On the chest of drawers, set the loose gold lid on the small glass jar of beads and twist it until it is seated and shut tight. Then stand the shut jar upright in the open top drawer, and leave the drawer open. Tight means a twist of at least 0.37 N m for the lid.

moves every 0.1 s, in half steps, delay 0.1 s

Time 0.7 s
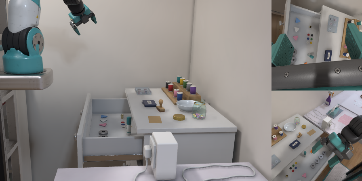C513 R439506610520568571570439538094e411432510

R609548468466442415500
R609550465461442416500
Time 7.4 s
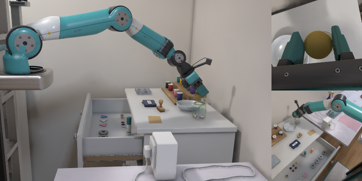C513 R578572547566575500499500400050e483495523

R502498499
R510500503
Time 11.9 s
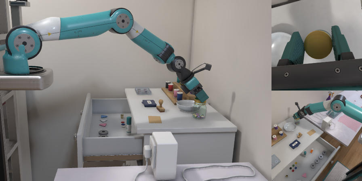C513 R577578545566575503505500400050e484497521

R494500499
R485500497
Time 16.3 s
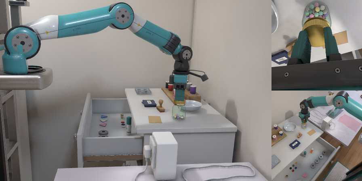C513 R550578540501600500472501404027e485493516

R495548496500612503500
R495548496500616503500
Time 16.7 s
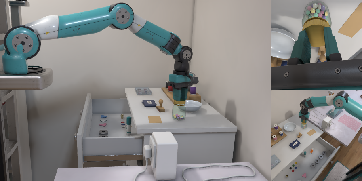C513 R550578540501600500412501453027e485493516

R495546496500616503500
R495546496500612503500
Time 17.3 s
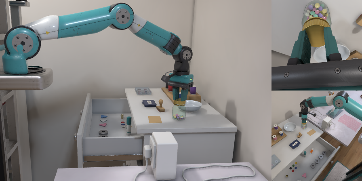C513 R550579540501600501428500569027e485493516

R492546496500616503500
R492546496500614503500
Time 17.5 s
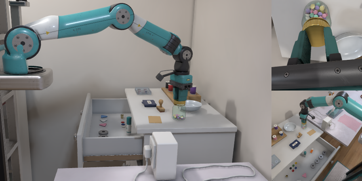C513 R550579540501600500463500593027e485493516

R492544496500614503500
R492544496500614503500
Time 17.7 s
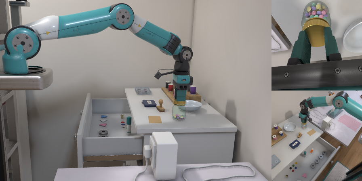C513 R550579540501600500504500600027e485493516

R492544496500608503500
R492544496500568503500
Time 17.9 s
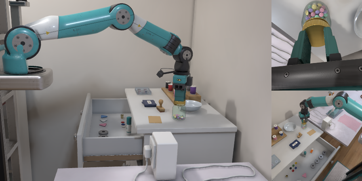C513 R550579540501600500544499590027e485493516

R492544496500524503500
hold
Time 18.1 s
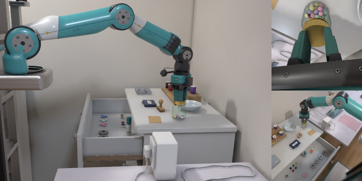C513 R550579540501600500560499580027e485493516

hold
R490550497500512503500
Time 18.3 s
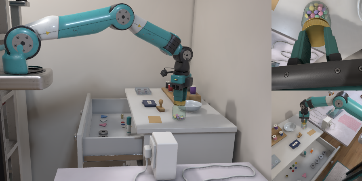C513 R550579540501600500561499579027e485493516

R489556496500528503500
R489556496500548503500
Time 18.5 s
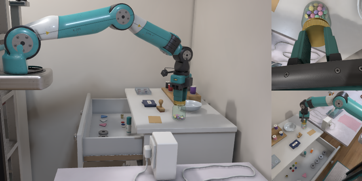C513 R550579540501600501565499576027e485493516

R489556496500564503500
R490556497500562503500
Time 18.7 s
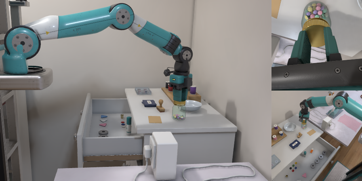C513 R550579540501600501579499561027e485493516

R490556497500554503500
R490556497500544503500
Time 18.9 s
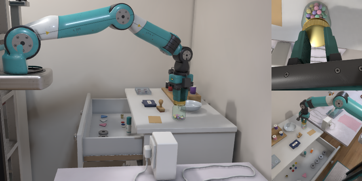C513 R550579540501600501590499543027e485493516

R490556497500536503500
R490556497500536503500
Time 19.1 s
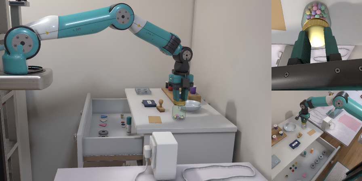C513 R550579540501600500596499529027e485493516

R490556497500534503500
R492556499500526503500
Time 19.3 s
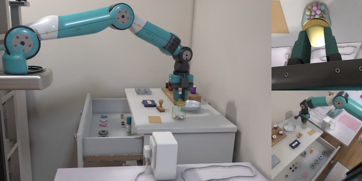C513 R550579540501600500598499517027e485493516

R492556499500518503500
R492556499500514503500
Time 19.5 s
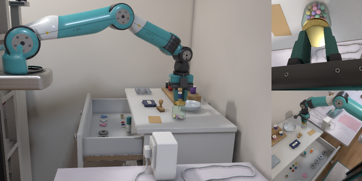C513 R550579540501600500599499510027e485493516

R492556499500514503500
R492556499500514503500
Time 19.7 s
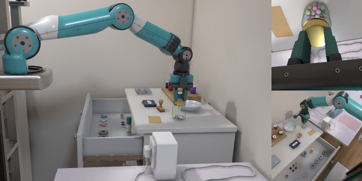C513 R550579540501600500600499506027e485493516

R492556499500514503500
R492556499500514503500
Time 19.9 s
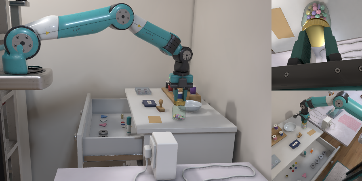C513 R550579540501600500600499502027e485493516

R492556499500514503500
R492556499500514503500
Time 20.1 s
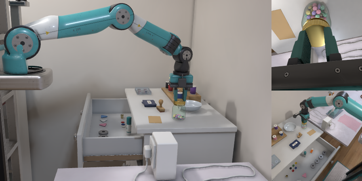C513 R550579540501600500600499498027e485493516

R492556499500514503500
R492556499500514503500
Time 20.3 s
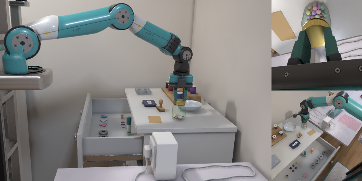C513 R550579540501600500600499494027e485493516

R492556499500516503500
R492556499500522503500
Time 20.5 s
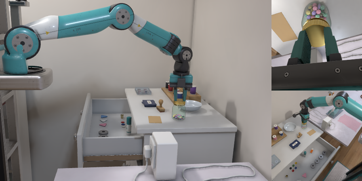C513 R550579540501600500599499490027e485493516

R493556498500530503500
R493556498500536503500
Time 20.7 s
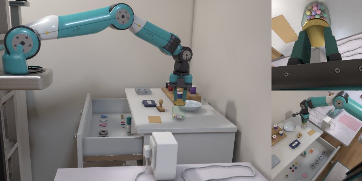C513 R550579540501600500598499482027e485493516

R492556496500536503500
R490556497500536503500
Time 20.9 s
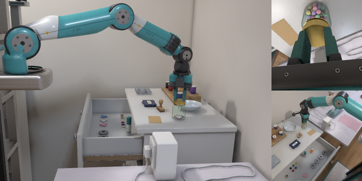C513 R550579540501600500595499469027e485493516

R490556497500534503500
R490556497500522503500
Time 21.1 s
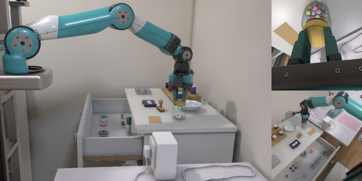C513 R550579540501600500591499458027e485493516

hold
hold
